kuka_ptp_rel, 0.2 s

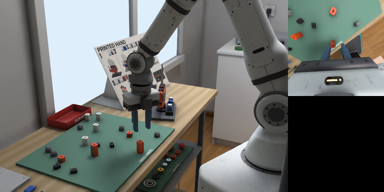R joints -24 20 126 -1 34 -142, 435 167 98, -1 -1 -100, -22 -97 1, 35. Torso joints 475. Base. Camera -359 812 600, 72 -59 -36, -64 -77 0

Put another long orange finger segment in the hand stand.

PTP_REL {A1 -1.58, A2 1.50, A3 1.09, A4 0.68, A5 -2.86, A6 0.63}
